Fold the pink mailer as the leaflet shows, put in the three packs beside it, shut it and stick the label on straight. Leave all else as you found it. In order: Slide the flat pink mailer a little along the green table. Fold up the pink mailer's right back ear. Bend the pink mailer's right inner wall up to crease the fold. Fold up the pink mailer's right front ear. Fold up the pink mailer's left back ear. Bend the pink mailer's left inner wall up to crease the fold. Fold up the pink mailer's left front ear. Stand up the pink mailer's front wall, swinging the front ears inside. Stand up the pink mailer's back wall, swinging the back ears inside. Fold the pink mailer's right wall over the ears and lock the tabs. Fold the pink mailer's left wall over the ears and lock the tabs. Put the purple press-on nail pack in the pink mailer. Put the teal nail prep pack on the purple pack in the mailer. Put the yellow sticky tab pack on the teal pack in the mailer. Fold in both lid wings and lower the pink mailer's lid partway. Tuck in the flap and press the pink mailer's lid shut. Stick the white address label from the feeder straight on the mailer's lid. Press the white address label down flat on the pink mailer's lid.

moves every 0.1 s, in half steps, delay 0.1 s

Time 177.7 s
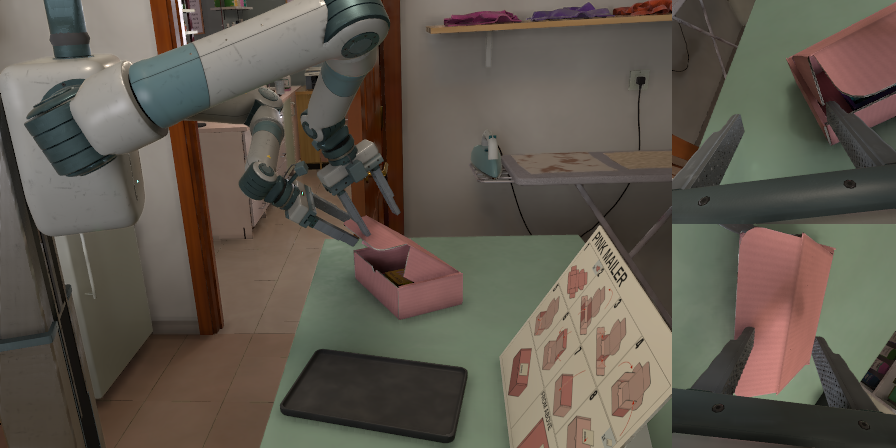C519 R519604552542589517583455533070e503496472 L503622592577559522511522403100e443552654

L516498498512530531500e500420514
R497500497 L516498498510530532500e500420511
L516498498510530532500e503426503
Re501506501 L514498500510530532500e504426499
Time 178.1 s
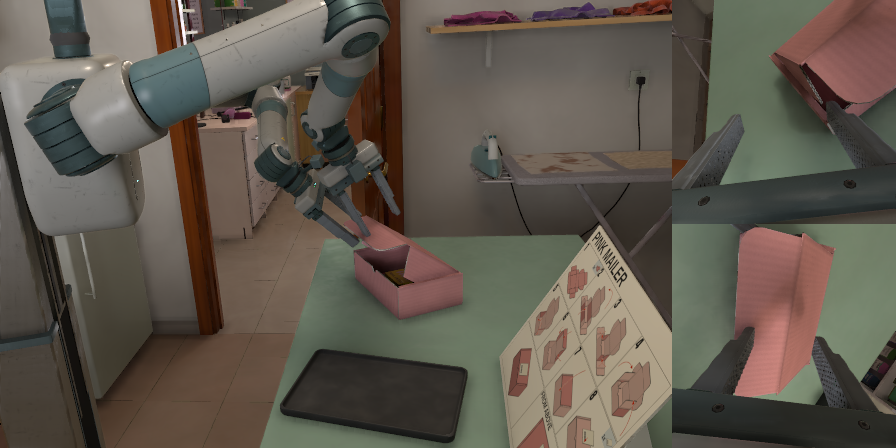C519 R519604552542589517583455533070e503496472 L506622592568572513488529405100e443539657

R499500499 L514496500510530532500e510426490
L514496500510530532500e513430484
L514496500510530532500e517434477
L513496501512530531500e518438476
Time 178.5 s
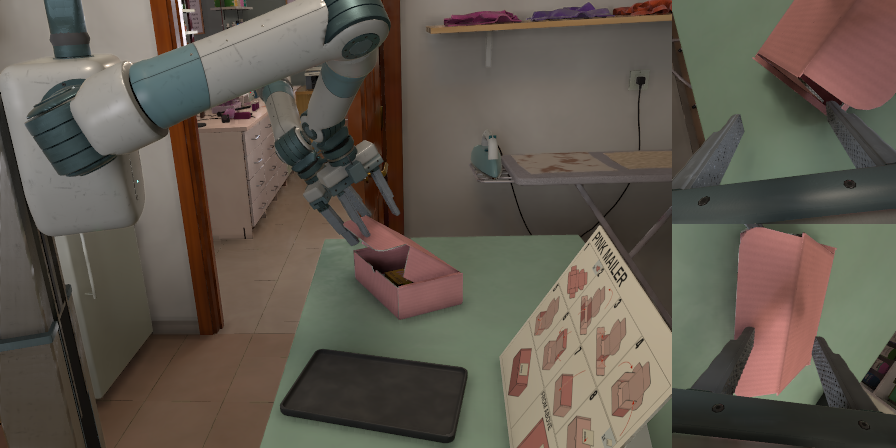C519 R519605552542589517583455533070e503496472 L509622592554584507465531412100e444526656

L514494503510530530500e517454477
L511496503510530530500e518468476
R496500499 L513496501510530532500e522474472
L513496501510530532500
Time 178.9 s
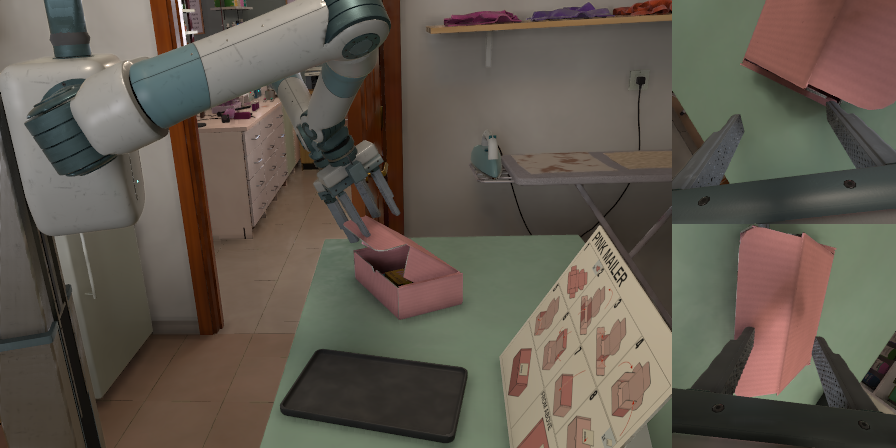C519 R519605552542589517583455533070e503496472 L512622593539592505444528422100e446517652

R497500497 L514494503512530531500
L514498500510532530500
L514502497507534530500
R499500499 L517508491503534528500
